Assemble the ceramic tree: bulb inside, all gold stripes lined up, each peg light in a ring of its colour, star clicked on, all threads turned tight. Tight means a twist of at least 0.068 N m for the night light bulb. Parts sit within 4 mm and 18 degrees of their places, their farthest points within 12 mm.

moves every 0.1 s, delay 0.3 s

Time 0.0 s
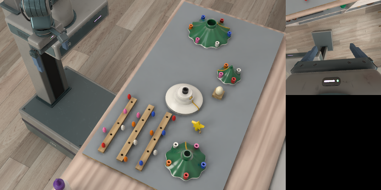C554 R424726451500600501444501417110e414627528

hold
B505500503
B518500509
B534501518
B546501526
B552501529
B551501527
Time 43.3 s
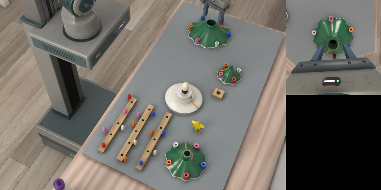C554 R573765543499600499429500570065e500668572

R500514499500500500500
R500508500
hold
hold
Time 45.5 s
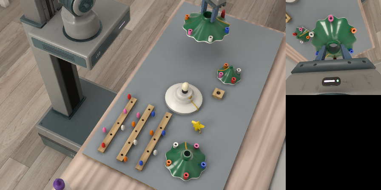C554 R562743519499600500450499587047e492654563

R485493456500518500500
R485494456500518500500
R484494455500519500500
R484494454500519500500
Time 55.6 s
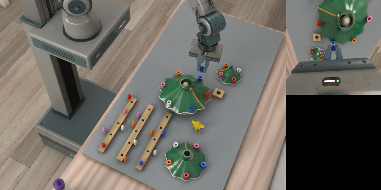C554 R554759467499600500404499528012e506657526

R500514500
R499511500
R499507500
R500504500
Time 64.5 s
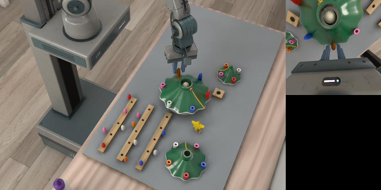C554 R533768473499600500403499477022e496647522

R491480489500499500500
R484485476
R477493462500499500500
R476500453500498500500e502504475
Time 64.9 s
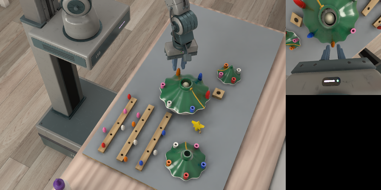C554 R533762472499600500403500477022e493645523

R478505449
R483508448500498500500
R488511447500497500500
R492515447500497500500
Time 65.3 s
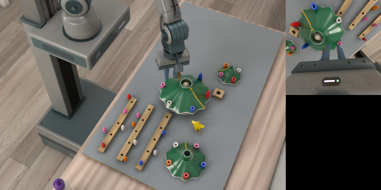C554 R523760452500600501403500474022e491645512

R495518448500498500500
R497519450499498500500
R498519452
R499518461
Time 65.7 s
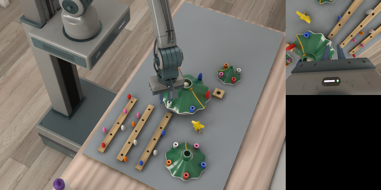C554 R519765432500600501404500471022e495651499

R499515475500499500500e506519481
R499510489e504511491
R500504497e501504498
Re500500501
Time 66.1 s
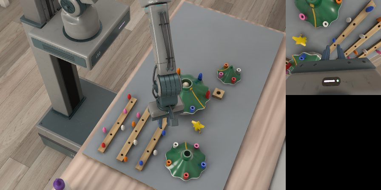C554 R518773413499600501405500469022e499664482

hold
hold
R500510500
R500518500
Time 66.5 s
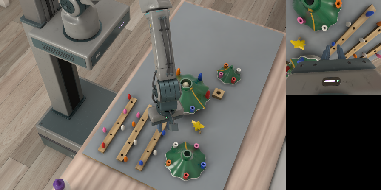C554 R518774412499600501405500469022e500665481

R500519500
R500514499
R499508500
hold
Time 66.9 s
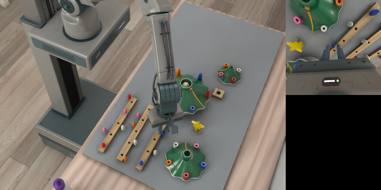C554 R518779412499600501405500469022e501667480

hold
R500499500499500499486
hold
R500500500500500500500
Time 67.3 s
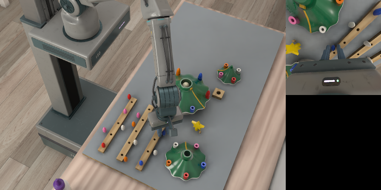C554 R518782412499600501405500469022e501669479

hold
hold
hold
R500494500
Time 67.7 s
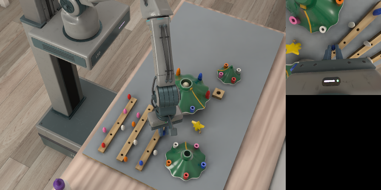C554 R518782412500600500405500469012e501669479

R501488501
R505480504
R512476509
R522473516
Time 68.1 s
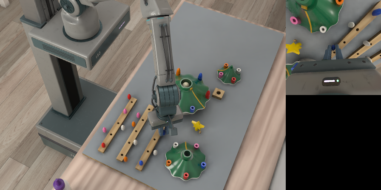C554 R518781412500600500405500469012e501669479

R530474522500499500500
R535475525
R535476526500499500500e508494525
R533477524500499500500
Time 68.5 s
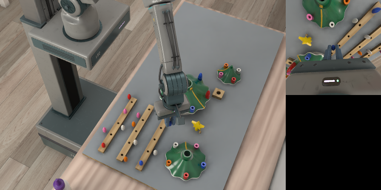C554 R525770417500600500405500469012e501664485

R529481521
R521490515
R512498509
R505501503
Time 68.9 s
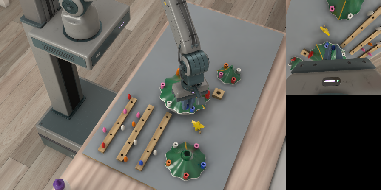C554 R540760428500600500406500467012e503660495

hold
R500501500
R500500500500499500500
R500500500
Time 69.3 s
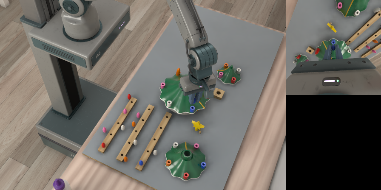C554 R544759431500600500406500467012e504660499

hold
hold
hold
R500508500
R500516500
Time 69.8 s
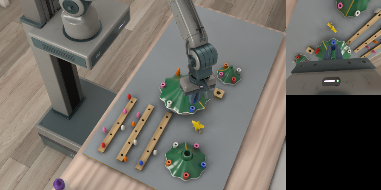C554 R544759431500600500406500466012e504660498

R499518500
R499516500
R500512500
R500509500
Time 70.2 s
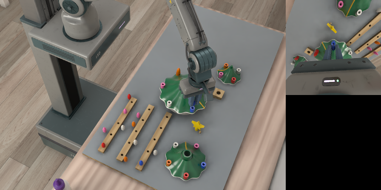C554 R544763431500600500406500466012e505662498

R500505500
hold
hold
R500500500501500500510
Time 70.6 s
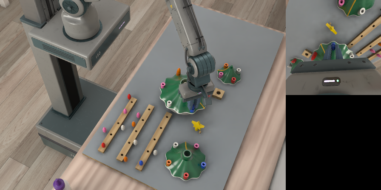C554 R544768431500600500406500466012e507664496

hold
hold
hold
hold
R500499500
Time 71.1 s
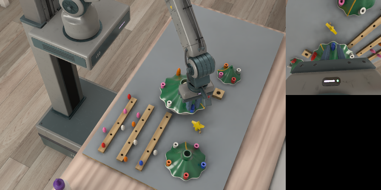C554 R544768431500600501406500466022e507664496

R500497500
R500490500
R499483500
R493480500
R483482500
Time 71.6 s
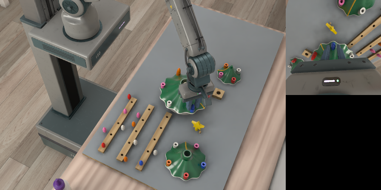C554 R544767431500600501406500466022e507664496

R467490500500499500500
R454501499500497500500e483482502
R449509499500496500500
R449514500500496501500
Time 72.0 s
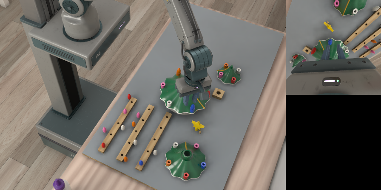C554 R539760431500600501406500466022e503659498

R448517500500496501500
R449518500500497500500
R453519500500497500500
R457518500
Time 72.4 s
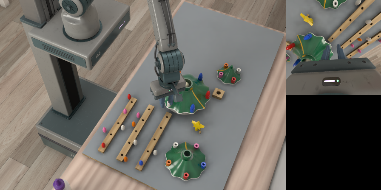C554 R517764431500600501408500461022e495652497

R470515500500499500500
R483512500500499500500
R493507500
hold
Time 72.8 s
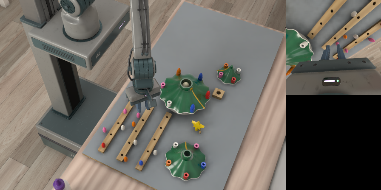C554 R498772431500600501410500457022e488649491

hold
R500509500
R500518499
R500520499
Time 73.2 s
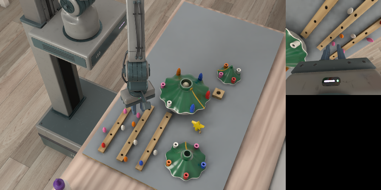C554 R495774431500600501410500456022e487650488

R501514500
R500507501
hold
hold
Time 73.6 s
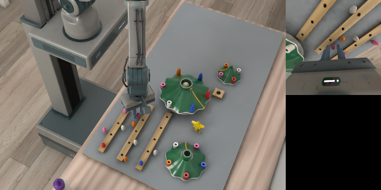C554 R495781431500600501410500456022e489653485

R500500500500500501486
hold
R500500500500500500500
hold
R500500500
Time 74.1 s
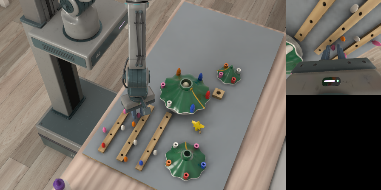C554 R495782431499600501410500456013e490654484

hold
hold
hold
R500494500
R501487501
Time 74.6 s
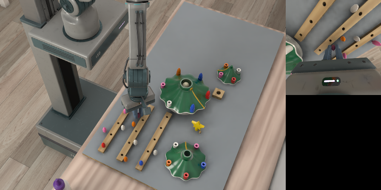C554 R495782431499600501410500457013e489654484

R505479506
R511475514500499500500e499486525
R520474524500498500500
R527475532500497500500
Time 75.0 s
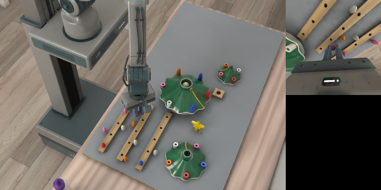C554 R496777432500600501410500457013e488651487

R530476535500495500500
R530477535500495500500
R528478533501496501500
R525481530501497501500
